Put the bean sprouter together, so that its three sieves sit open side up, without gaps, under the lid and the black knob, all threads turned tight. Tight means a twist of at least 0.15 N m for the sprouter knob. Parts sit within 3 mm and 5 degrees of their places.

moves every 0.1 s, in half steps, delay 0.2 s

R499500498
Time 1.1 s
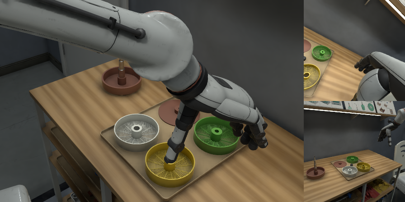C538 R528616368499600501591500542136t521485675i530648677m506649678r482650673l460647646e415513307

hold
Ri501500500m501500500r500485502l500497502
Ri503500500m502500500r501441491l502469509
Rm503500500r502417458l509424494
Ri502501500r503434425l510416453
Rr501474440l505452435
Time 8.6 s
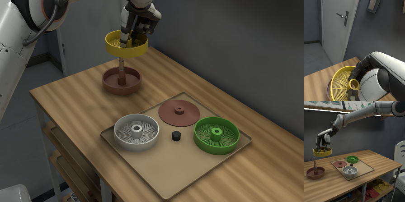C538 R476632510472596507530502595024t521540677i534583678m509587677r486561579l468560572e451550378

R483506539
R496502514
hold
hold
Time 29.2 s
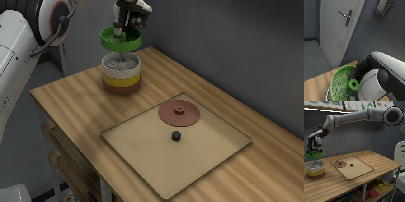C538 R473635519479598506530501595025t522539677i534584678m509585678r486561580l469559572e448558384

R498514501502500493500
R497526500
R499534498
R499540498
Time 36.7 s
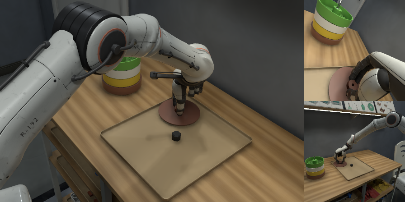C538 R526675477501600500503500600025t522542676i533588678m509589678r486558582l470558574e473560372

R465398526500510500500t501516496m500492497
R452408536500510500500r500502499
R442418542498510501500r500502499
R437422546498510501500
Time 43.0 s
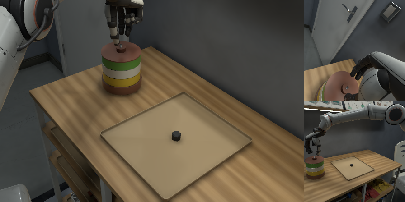C538 R472635519502600501530498595055t521528677i533606679m509602677r486557591l469556583e442556385

Rt500475496i492521495m502486457
Rm501496478
Rm501499491
Rm500501494
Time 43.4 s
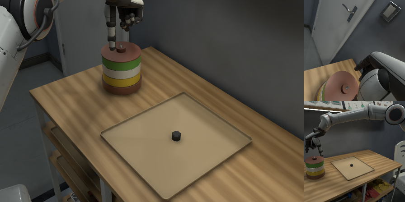C538 R472635519502600501530498595095t521486676i523643678m508561614r486557594l470555584e442556385

hold
R501494492t500503501i499495501
R511486478500498500500t500509501i499490501
R524480460500496500500t501511501i500489500
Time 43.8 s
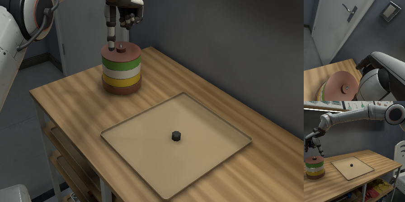C538 R472635519502600501530498595099t521484675i522647677m509562606r486557594l470555584e442556385

R540486434500494500500t500512500i500492499
R550500418498492501500t500511500i500491500
R553510413500490503500t500512500i500488500
R553520413498490501500t500512500i500489500
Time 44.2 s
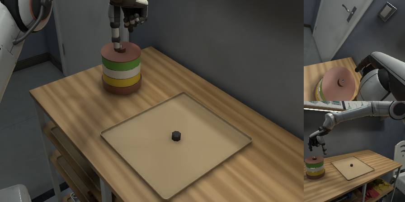C538 R479632509503600501527498596076t521499677i521632678m509562606r486557594l470555584e445545376

R551528417498492501500t500512500i500490500
R551536420498492501500t500511500i500488500
R549542421498492501500t500510500i500488500
R548546423498492501500t500510500i500488500
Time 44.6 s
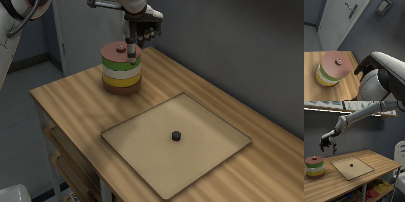C538 R491638491502600502520498598054t521514677i521617678m509562606r486557594l470555584e449537366

R548548423497492503500t500509500i500495500
R548548423498492501500t500503500i500499500
R546548424498490501500t500503499i500493499m500500499r500500499
R548548423498490501500t500501500i500496500m500500499r499500500
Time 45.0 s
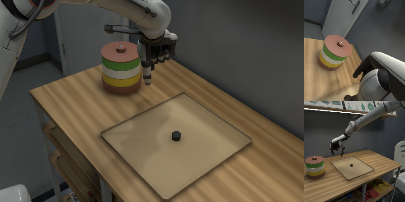C538 R500647476501600501515499599036t521525677i521605678m509562606r486557594l470555584e454535362

R548550423498492501500t500504500m500501500
R546550424498492501500t500505500i500496500m500501500r500500499
R545556428497492500500t500500501i499500500m500500501r501500500
R540558434499492498500t500501500i500501500
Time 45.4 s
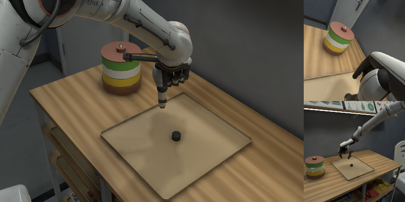C538 R511658460500600501508499600032t521528676i522602678m509562605r486557594l470556584e461536358

R529550450500494500500
R519534466498496501500r499500500
R507516484
hold
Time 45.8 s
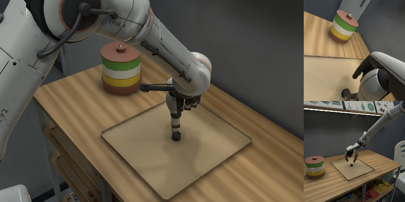C538 R520671445500600501502499600029t521531677i522601678m509562606r486557594l470556584e470541356

R499498498
hold
R500504497t500503500i500496500
R500518497t500504500i500494500
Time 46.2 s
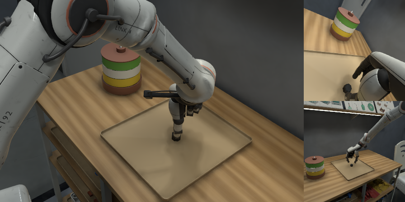C538 R521673445500600500502500600029t521531676i522602678m509562606r486557594l470556584e470541356

R500532497t500504500
R500536497t500504500i500494500
R500530497502500499500i499494500
R502516499t500503500i500494500
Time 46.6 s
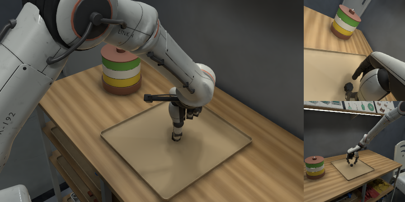C538 R521678444500600499502501600022t522536676i522596678m509562606r486557594l470556584e472544358

Rt500504500i500494500
R499496498i500493500
Rt499504500i500493500
Rt500504499i501495498m500500499
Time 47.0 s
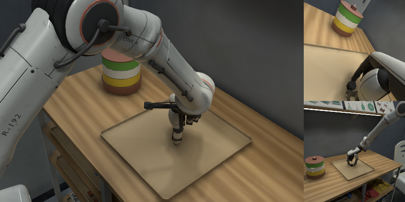C538 R521682444500600500502500600015t522540677i522589679m509562606r486557594l470556584e473545359

Rt501511497i502490496m500500496r500500496l500501497
Rt502518495i503484494m500499495l501500496
Rm500500495r500500496l501501496
Rt501518496i502483495m500500495r500500496l501501496
